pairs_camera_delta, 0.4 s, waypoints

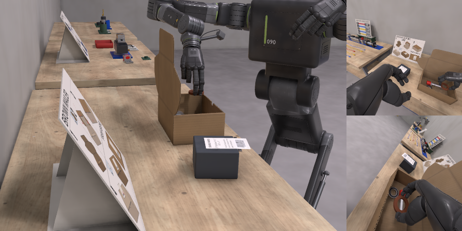R 79 -88 1469, -1 95 31, 5 31 -95, 45, tips 15 15 125, 24 74 126, 7 75 125, -10 42 56, -22 42 51. L 357 -237 1256, -52 63 58, 57 -25 78, 22, tips 15 -28 124, 24 -65 125, 6 -65 125, -10 -40 66, -22 -39 60. Base. Camera 495, 1 -95 -31

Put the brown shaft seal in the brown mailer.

R: position x=-1 y=+15 z=+5 grip=-14 thumb thumb_x=+1 thumb_y=+10 thumb_z=-1 index index_x=+0 index_y=-4 index_z=+0 middle middle_x=+0 middle_y=-5 middle_z=-1 ring ring_x=+0 ring_y=+1 ring_z=+0 little little_x=+1 little_y=-1 little_z=+1 | L: position x=+0 y=+0 z=+0 grip=-1 index index_x=+0 index_y=+0 index_z=+0 middle middle_x=+1 middle_y=+0 middle_z=+0 ring ring_x=+0 ring_y=+0 ring_z=+0 little little_x=+0 little_y=+0 little_z=+0 | base forward=+0 left=+0 turn_left=+0.0
